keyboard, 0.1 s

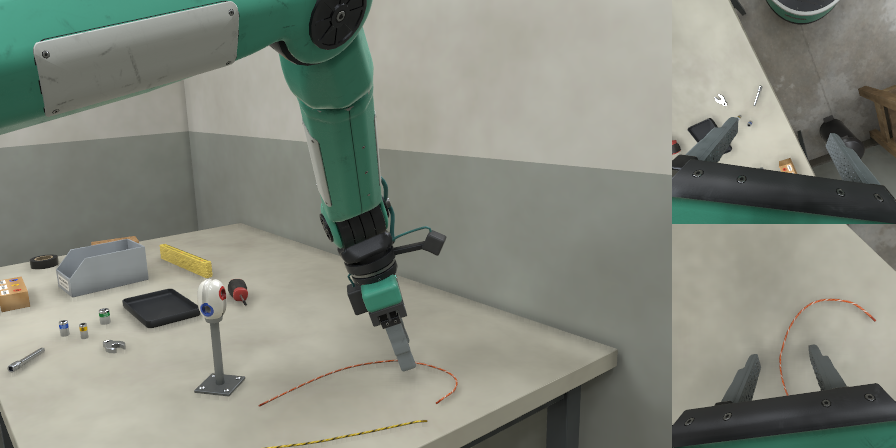R 78 371 822, 30 95 8, 1 8 -100, 60. L -574 87 847, 0 100 0, -100 0 -1, 110. Camera 398, -1 22 98, 100 5 0

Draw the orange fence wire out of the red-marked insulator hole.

R> r15 z14
